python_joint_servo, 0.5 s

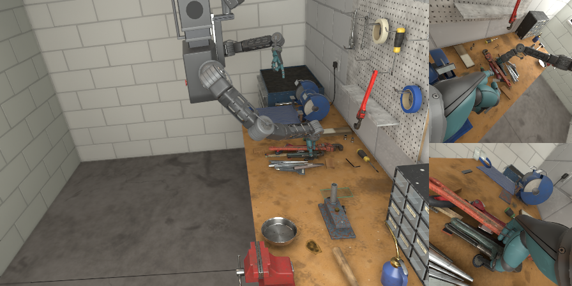R joints 35 26 -50 62 77 -55 -67, 556 -143 42, 3 -2 -100, 23 97 -1, 47, tips 15 16 124, 21 78 125, 4 78 125, -12 78 121. L joints 65 63 -59 98 120 -94 25, 422 244 431, -79 -33 -51, -60 54 59, 0, tips 27 -84 87, 27 -143 97, 5 -40 64, -10 -37 59. Torso joints 693. Camera -38 -1742 1061, 3 88 -48, 99 -9 -11
right.servo_j([0.612, 0.445, -0.872, 1.086, 1.346, -0.953, -1.173])
right.gripper.move(0.047)
right.move_thumb(0.015, 0.016, 0.124)
right.move_index(0.021, 0.078, 0.125)
right.move_middle(0.004, 0.078, 0.125)
right.move_ring(-0.012, 0.078, 0.121)
left.servo_j([1.133, 1.104, -1.028, 1.704, 2.099, -1.635, 0.441])
left.gripper.move(0.000)
left.move_thumb(0.027, -0.084, 0.087)
left.move_index(0.027, -0.143, 0.097)
left.move_middle(0.005, -0.040, 0.064)
left.move_ring(-0.010, -0.037, 0.059)
torso.move(0.693)

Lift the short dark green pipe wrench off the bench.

right.servo_j([0.613, 0.434, -0.873, 1.062, 1.348, -0.949, -1.186])
right.move_index(0.021, 0.077, 0.125)
right.move_ring(-0.013, 0.078, 0.121)
left.move_index(0.027, -0.143, 0.096)
